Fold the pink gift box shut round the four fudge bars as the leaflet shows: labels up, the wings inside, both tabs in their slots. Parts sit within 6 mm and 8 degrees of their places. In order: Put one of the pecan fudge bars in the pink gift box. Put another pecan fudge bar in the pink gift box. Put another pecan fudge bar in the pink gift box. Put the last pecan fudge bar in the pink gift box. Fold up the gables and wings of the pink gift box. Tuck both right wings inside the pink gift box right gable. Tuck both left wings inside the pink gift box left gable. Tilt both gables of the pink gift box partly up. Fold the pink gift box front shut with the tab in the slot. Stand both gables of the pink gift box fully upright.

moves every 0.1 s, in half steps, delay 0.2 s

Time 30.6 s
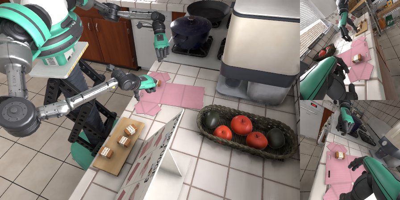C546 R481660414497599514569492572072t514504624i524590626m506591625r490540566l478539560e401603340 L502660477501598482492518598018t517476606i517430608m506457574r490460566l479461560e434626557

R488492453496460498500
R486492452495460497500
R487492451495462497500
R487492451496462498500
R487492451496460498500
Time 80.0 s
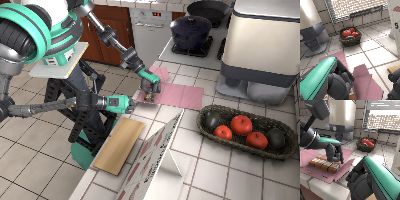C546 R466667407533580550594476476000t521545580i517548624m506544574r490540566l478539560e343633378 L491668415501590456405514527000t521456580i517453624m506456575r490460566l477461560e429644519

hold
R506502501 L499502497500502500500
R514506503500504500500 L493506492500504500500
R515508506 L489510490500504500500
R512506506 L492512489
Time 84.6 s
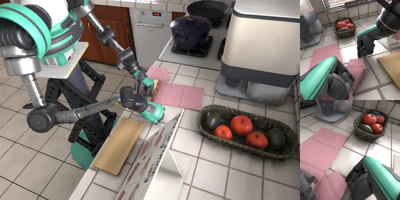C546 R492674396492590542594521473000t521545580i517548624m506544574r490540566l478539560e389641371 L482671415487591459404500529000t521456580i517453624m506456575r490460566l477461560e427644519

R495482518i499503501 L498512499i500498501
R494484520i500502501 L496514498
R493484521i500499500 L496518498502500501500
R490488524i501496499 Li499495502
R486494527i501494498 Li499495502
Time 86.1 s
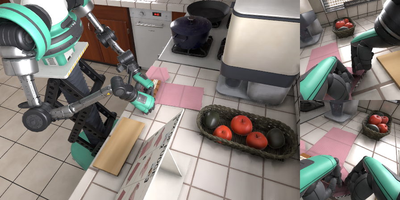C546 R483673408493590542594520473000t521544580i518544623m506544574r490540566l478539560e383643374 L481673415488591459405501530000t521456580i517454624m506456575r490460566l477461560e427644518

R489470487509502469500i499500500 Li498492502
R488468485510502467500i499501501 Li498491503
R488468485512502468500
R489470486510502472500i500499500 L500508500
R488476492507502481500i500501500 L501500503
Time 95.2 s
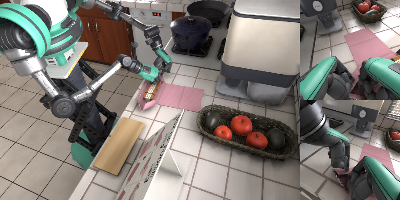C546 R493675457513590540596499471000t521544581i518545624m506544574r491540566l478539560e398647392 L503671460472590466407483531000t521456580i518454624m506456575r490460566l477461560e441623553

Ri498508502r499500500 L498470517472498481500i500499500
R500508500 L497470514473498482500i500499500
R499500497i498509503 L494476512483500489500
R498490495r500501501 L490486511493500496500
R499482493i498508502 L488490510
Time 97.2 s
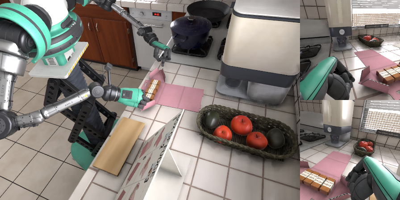C546 R480659403532583545593480471000t521544581i517548624m506544574r490540566l478539560e366621349 L507667476500576435408526531000t521456580i518455624m506456575r490460566l477461560e426614571

R493572483510498489500 L499522497
R500560500 L498518499
R503534506 L500510500
hold
R499502502
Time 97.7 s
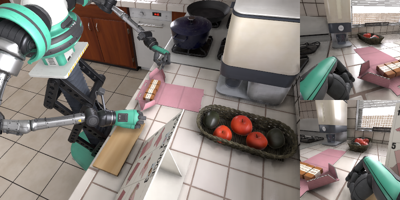C546 R477673392538576553592474471000t521544581i517548624m506544574r490540566l478539560e360618348 L506673475500576435408526531000t521456580i518455624m506456575r490460566l477461560e427616570

hold
R499500502 L499500497
R498500512 L491500491500502500500
R494500524500502500500 L484498483
R493496530500504500500 L483488480500502500500
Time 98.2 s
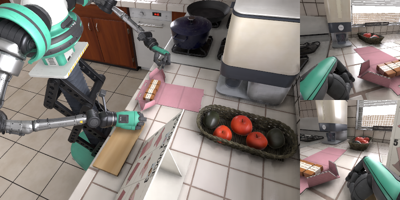C546 R477675393538576553592474471000t521544581i517548624m506544574r490540566l478539560e360619349 L506673475500576435408526531000t521456580i518455624m506456575r490460566l477461560e427617569

R496488529 L487476477
R503476529 L491466475
R509466527 L491466470
R511464531 L490470468
R511468535e510518512 L487474464
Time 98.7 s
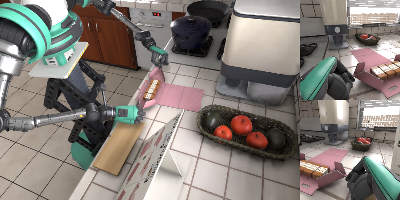C546 R476672400539576552592474470000t521544581i517548624m506544574r490540566l478539560e358624355 L503669470499576435409526532000t521456580i518455624m506456575r490460566l477461560e424620568

R513472540e514522516 L485476463i499497501
R515476541e517526520 L485480463
R512484538e516524522 L490486468i499497501
R510492532e514522521 L491492473i499496501
R510496528e512520520 L491496475
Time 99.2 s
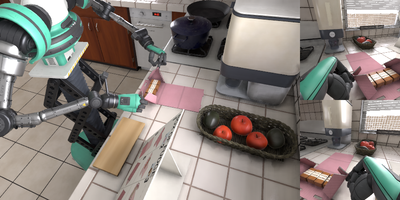C546 R479664409539576552592474470000t521544581i517548625m506544574r490540566l478539560e360629358 L500663461499576435409526532000t521456580i517454624m506456575r490460566l477461560e422626564

R509498525e512520520 L491498475
R509500525e512520520 L491500475i499496501
R508502520e510514516 L492502480i499495501
R497502494e497494496 L503502508
R485502463e485472472 L513502536i499495502
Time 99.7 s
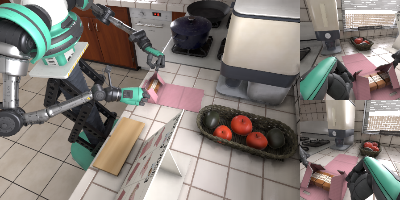C546 R482663416539576552592474470000t521544581i517547624m506544574r490540566l478539560e363634363 L497662454499576435409526532000t521456580i517453624m506456575r490460566l477461560e422631559

R479500444e477458457 L521500556i499494502
R479494440499502502500e478452455 L521496560i499496501
R484480444495502504500 L519482555504500502500i500499500
R488466458493502510500 L516466542512498504500i501504499
R496450482487504516500 L509450518520496506500
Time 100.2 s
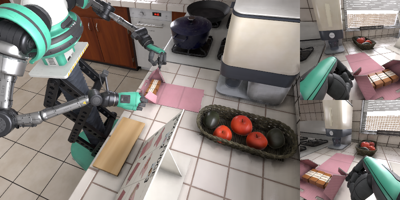C546 R479663407539576552592474469000t521544581i517548624m506544574r490540566l478539560e360628357 L500662463499576435409526532000t521456580i516448626m506456575r490460566l477461560e423624565

R502444501485504519500 L504444497524496506500
R503458506488504514500 L501460494519498503500
L500482496
R501498503499500502500
hold
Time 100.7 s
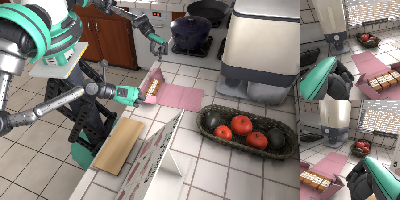C546 R477653402531585543593482469000t521544581i517548624m506544574r490540566l478539560e365621349 L502651468498585447407518533000t521456580i517451625m506456575r490460566l477461560e427619567

hold
L500500500
Rt500500508i499509503
Rt498492529i497528505
Rt496467542i498543502l501500500
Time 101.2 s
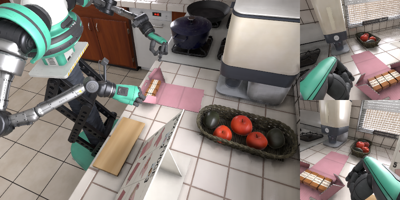C546 R478653403530585542593483469000t521544581i517548624m506544574r490540566l478539560e365621349 L502651468498585448407518533000t521456580i517452625m506456575r490460566l477461560e427619567

Rt495449534i499542498
Rt497454516i501533495
Rt498471501i500521495
Rt499488498
Ri500506498
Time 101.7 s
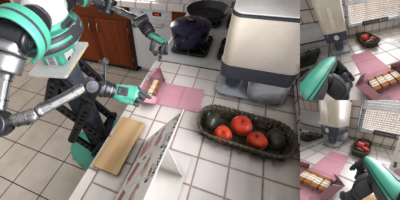C546 R478653403530585542593483469053t516500625i515593627m506544574r490540566l478539560e365621349 L502651468498585448407518533000t521456580i517452625m506456575r490460566l477461560e427619567

hold
Ri500499500
R515500510495500504500t501506501i500493500 L490500493503500499500
R539500525491502509500t501511501i500488500 L479500480507504499500
R565498540485502515500t500512501 L466500466513508497500
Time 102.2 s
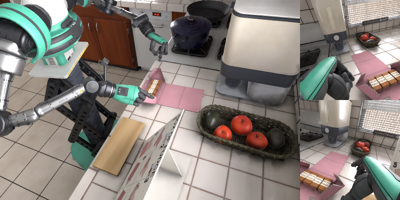C546 R478653403530585542593483469070t515488623i515602625m506544574r490540566l478539560e365621349 L502651468498585448407518533000t521456580i517452625m506456575r490460566l477461560e427619567

R582498551481502519500t500511498i500490491 L457500457515512497500
R590498558479504523500t499511493i500488484 L447500450515512497500
R590498560476504524500t500513485i501489484 L443500448517514498500e519518472
R591504554477502522500t501511484i500497492 L443500450518514496500
R594512544479502518500t500504491i500498496 L443500450518514496500
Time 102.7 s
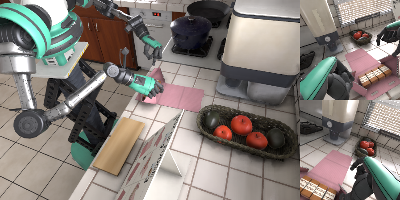C546 R493654412518594530594492468043t515505622i515583618m506544574r490540566l478539560e392633359 L493651459496590457410516541000t521456580i517452625m506456575r490460566l477461560e429623563

R594524526484502514500t500501497i500501500 L443504448518514496500
R594532510488502510500t500504500i501495498m500500499r500500499l501500499 L445510449520514497500
R591542498492500507500t500502498i500499500m500499500r500500501l501500500 L455528456517512498500
R590548492494500503500t500505499i500496499m500500499r500501499l501500499 L467548467510508498500
R589550490494500503500t500500498i500501500m500500501r500500501l500501500 L480562483
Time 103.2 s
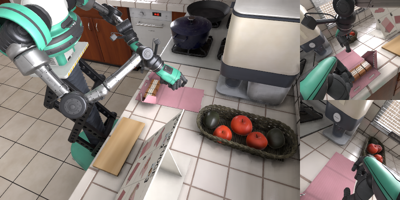C546 R517658421503599514594502467030t516515609i516577608m506544574r490540565l478539560e422632378 L478653447495596473416511554000t521456580i517452625m506456575r490460566l477461560e434629552

R588548491494500503500 L491566495
R576542492495500502500i500502500r500500501 L497560501500500500500
R558534492496502500500 L500548500
R536522492498502499500l500499500 L500528500
L498510499
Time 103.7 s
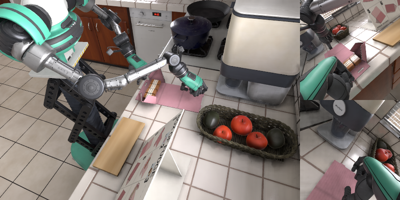C546 R539670420497600507595506468027t516517606i516576608m506544574r490540566l479540559e438622392 L474668442495597478418508557000t521456580i517452625m506456575r490460566l477461560e431634548

hold
hold
hold
hold
R504518493501500503500 L507506499
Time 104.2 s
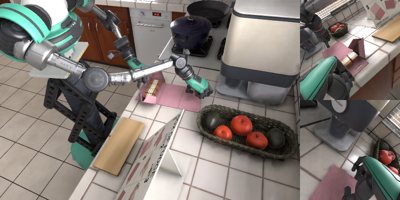C546 R543673419497600507594505467028t516517606i516577608m506544574r490540566l478539560e441619396 L474671442495597478418509557000t521456580i517452625m506456575r490460566l477461560e429634548

R507532490501502507500 L511512497
R506534492502502505500 L509516496
R501524498 L503514499
R492514503 L499510502
R486504506
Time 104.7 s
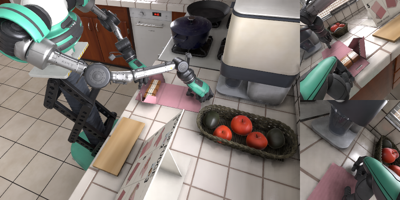C546 R544678418494600507594509467028t516517606i516577608m506544574r490540566l478539560e443617399 L475673441495597478418508557000t521456580i518452625m506456575r490460566l477461560e430635547

R481504506501500503500
R482502504503500508500 Li499499500
R484500505503500511500 Li499498500
R483500507503500511500 Li499497501
R487494504503500508500i500497501 Li499498501
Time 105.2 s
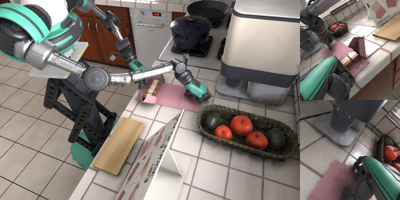C546 R541679419493599508594510467029t516517606i516579607m506544574r490540566l478539560e441619398 L475674441495597478418509557000t521456580i518454624m506456575r490460566l477461560e429635547

R490488502i500495500
R494480503i500493500 Li499494502
R494474503500500500500i500492499 Li498493503
R491468504497500489500i501491498e485512472
R487466504492500480500i501490498 Li498489503
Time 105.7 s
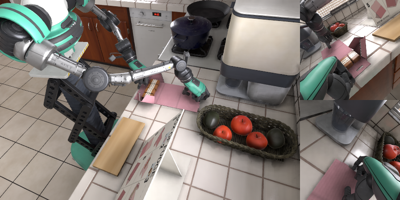C546 R539676419488599510593515467030t516517606i515582609m506544574r490540566l478539560e441619397 L475674442495597478418509557000t521456580i518458622m506456575r490460566l477461560e429635547

R480466508491500478500i501490497 Li497488504
R475466509492500480500i501490497 Li497487505
R470470514492500480500i501489497 Li497486505
R466474514491500478500i501488497 Li497485505
R462480516491500475500i502486496
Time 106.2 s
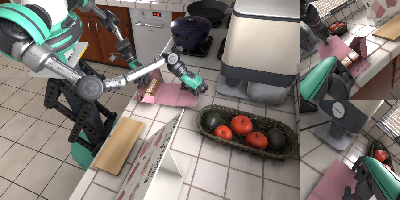C546 R537667420503600504594498466030t516517606i515581609m506544574r490540566l478539560e435624389 L475674442495597478418508557000t521456580i518459622m506456575r490460566l477461560e429635547

R462482516491500473500i502486496 Li497486504
R479486510i501491497 Li497485504
R500488500499500497500i499505502 Li497487503
R511488497502500505500i498508503 Li497487503
R513490496503500508500i499508502 L503504499i497487503
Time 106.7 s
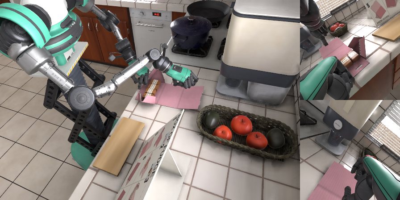C546 R530661423524597497592477467023t516517606i518568605m506544574r490540566l478539560e427630383 L475674442495597478418509557000t521456580i517453624m506456575r490460566l477461560e429635547

R517492493503500511500 L500494500
R520492492503500511500 L499484502501500498500e506494505
R523490490505500512500 L502482501495500493500i498493501e500494513
R523488490504500513500 L503488499488500485500i500501500
R525488491506500514500 L503494499484500478500i501507498
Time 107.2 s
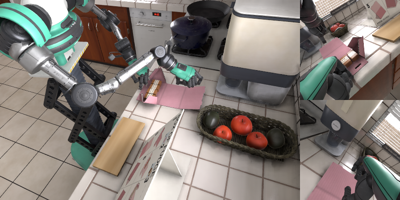C546 R534659421516599499593484467028t516517606i516577607m506544574r490540566l478539560e431627385 L475672442495597478418509557000t521456580i516444627m506456575r490460566l477461560e430634548

R525488491504500513500 L504496500482500475500i501508498
R521490490505500512500 L507500499482500475500
R517492493504500509500 L505502498483500476500
R509496496502500505500 L503502499488500485500
hold
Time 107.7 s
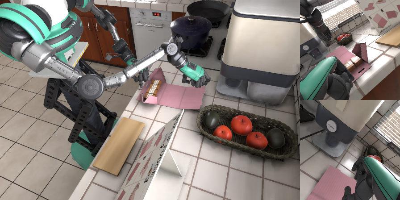C546 R539656419504600504594497466028t516517606i516577607m506544574r490540566l478539560e438621389 L477670441513593466422531555000t521456580i517451625m506456575r490460566l477461560e423635552

hold
hold
R500500500i500500501
Rt513506504i499508504m500500505r500500501
Rt538524502i501530507m498511532r500500517l501499504
Rt551545491i504548501m497554551r496527548l497508529
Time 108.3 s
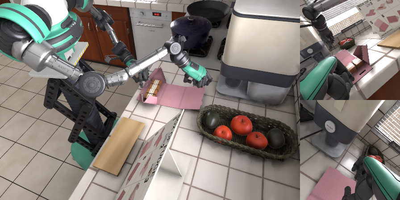C546 R541656419502600505594500466028t516517606i516577607m506544574r490540566l478539560e439619390 L478671441519590461425539553000t521456580i517452625m506456575r490460566l477461560e419636553

Rt541561475i509551490m498597530r492579547l487543544
Rt511563466i509534487m500598495r493598517l479578525
Rt490547471i507516489r496576488l481572501
Rt486525484i503507493m501514491l494540486
Rt492505499i498493507m500493506r500509492l500513489
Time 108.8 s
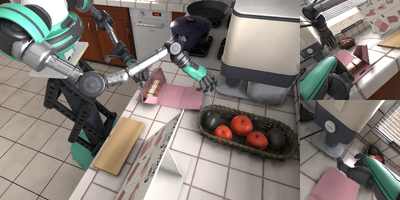C546 R541656419502600505594500466040t574578589i523635605m503631619r483607620l465575605e439619390 L478671441519590461425539553000t521456580i517452625m506456575r490460566l477461560e419636553

Rt495487510i491464524m499452521r501481512l502498501
Rt488471515i490428528m500411499r504433514l507463513
Rt477459509i495420516m502410467r507405483l515427497
Rt467458498i499445503m503442452r506425454l516429469
Rt475468495m502481467r504465450l506459457
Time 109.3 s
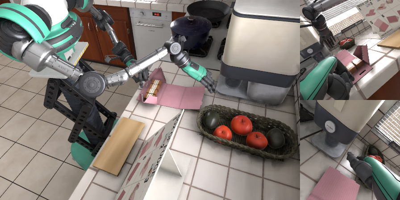C546 R541656419502600505594500466000t555590585i518607623m503601625r484616617l461609596e439619390 L478671441519590461425539553000t521456580i517452625m506456575r490460566l477461560e419636553

Rt486484495i500492498r501494473l504489471
Rt493495495i501496499m500499494l504500493
R503502499t497498497i501496499m500500496l502500497
R517514493501500503500 L506502497
R534530486502500505500t499498499i500498499 L512504495
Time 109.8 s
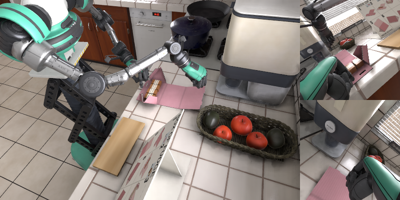C546 R541656419502600505594500466000t523546583i517551626m506543578r490540567l476538562e439619390 L478671441519590461425539553000t521456580i517452625m506456575r490460566l477461560e419636553

R547540484503500508500 L515506492
R547544484503500508500 L514508494
R533546488i500499500 L509508496
R518546491502500501500i500500501 L503510499
R506546497 L500510500
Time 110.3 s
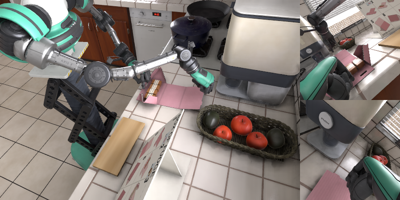C546 R549663416496600506594506466000t521544581i517548624m506543575r490540566l478539559e445612397 L480672439519590461425539553000t521456580i517452625m506456575r490460566l477461560e421637551

R500540500 L498510499
R492524503e495508493 L500506500
R483506507e486522470
R479486505 Li500501500
R481470506
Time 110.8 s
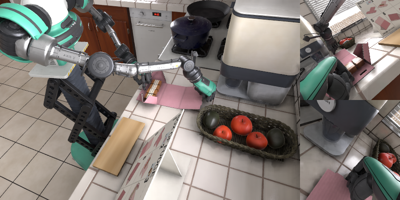C546 R551674415496600507594507466000t521544581i517547624m506543575r490540566l478539559e447609402 L481674439519590460425540553000t521456580i517452625m506456575r490460566l477461560e421637551

R480458508499500497500
R475454509497500494500
R465454511497500494500
R459456515i500498499
R453458516499500497500
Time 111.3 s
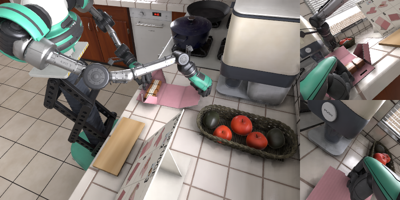C546 R546666417499600506594503466000t521544581i517549625m506543575r490540566l478539559e443615393 L481673439519590460425540553000t521456580i517452624m506456575r490460566l477461560e421637551

R451460517499498497500
R449464516
R448466514e481510472
R444468512
R443472511i499500500
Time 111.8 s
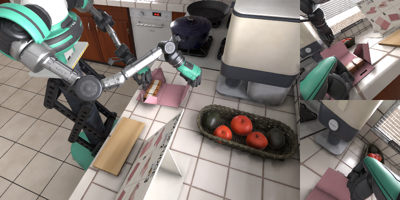C546 R534655421502600505594499467000t521544581i517546624m506543575r490540566l478539559e436621384 L481673439519590460425540553000t521456580i517452624m506456575r490460566l477461560e421637551

R444472512i500501500
R443472513i500502501
R444474516i500501500
R442478520i499502500
R442482520
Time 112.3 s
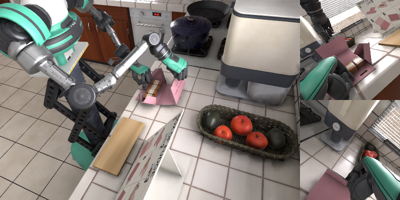C546 R519647424502600505594499467000t521544581i517547624m506543575r490540566l478539559e431624378 L481673439519590460425540553000t521456580i517452624m506456575r490460566l477461560e421637551

R442486522
R442494522e485510490
R441500523500500500500i499502501e482510491
R439506522
R441508523499500497500
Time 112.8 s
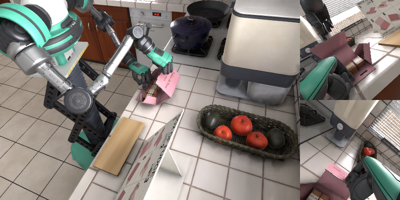C546 R504643429503600505594499467000t521544581i517548624m506543575r490540566l478539559e426627376 L481673439519590460425540553000t521456580i517452624m506456575r490460566l477461560e421637551

R443514522497500496500i500499499
R450516519497500496500i500499499
R469512511
R489506503i500498499
R500502500500500500500
